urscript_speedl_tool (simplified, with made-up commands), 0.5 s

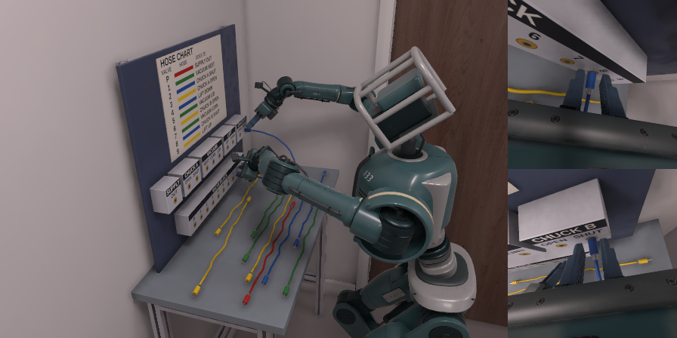R -38 552 1508, -66 73 15, 32 10 94, 23. L -83 697 1392, -48 57 66, 29 -61 74, 23. Base. Camera 1618, -2 44 90, 100 5 0

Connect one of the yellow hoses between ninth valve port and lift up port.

right: speedl(in_tool([-0.045, -0.043, -0.100, -0.21, 0.03, 0.19]), a=5)
right: rq_move(203)
left: speedl(in_tool([0.030, -0.091, -0.084, 0.39, 0.10, -0.10]), a=5)
left: rq_move(203)
set_base([0.000, 0.000, 0.000])
